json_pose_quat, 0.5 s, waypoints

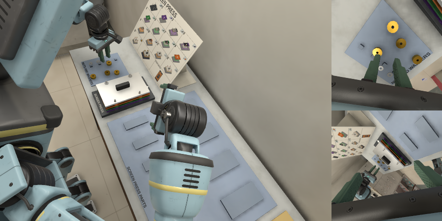R 458 -225 1100, 19 66 -73, -61 -51 -61, 110. L 481 229 917, 1 0 -100, -93 -35 -1, 28. Base. Camera 219 -501 1631, 39 39 -83, 81 -58 10
{"right": {"position": [0.458, -0.225, 1.100], "rotation": [0.366, -0.867, 0.336, 0.030], "gripper": 0.110}, "left": {"position": [0.481, 0.229, 0.917], "rotation": [0.001, -0.823, 0.568, -0.005], "gripper": 0.028}, "base": [0.000, 0.000, 0.000]}

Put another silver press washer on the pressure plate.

{"right": {"position": [0.458, -0.225, 1.101]}, "left": {"position": [0.463, 0.289, 0.898], "rotation": [0.002, -0.700, 0.714, -0.005]}}
